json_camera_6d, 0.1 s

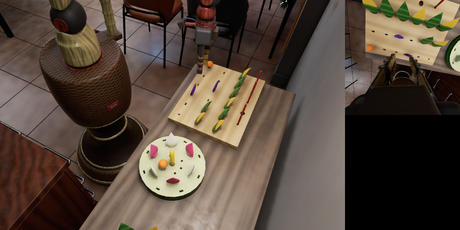R 111 -195 958, 1 61 79, -22 77 -60, 43. Base. Camera 1640, -1 -60 -80
{"arm": {"position": [0.111, -0.195, 0.958], "rotation": [0.975, 0.169, -0.143, -0.221, 0.772, -0.595], "gripper": 0.043}, "base": [0.000, 0.000, 0.000]}

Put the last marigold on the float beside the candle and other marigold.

{"arm": {"position": [0.137, -0.245, 1.001], "rotation": [0.938, 0.268, -0.220, -0.346, 0.755, -0.557], "gripper": 0.043}, "base": [0.000, 0.000, 0.000]}
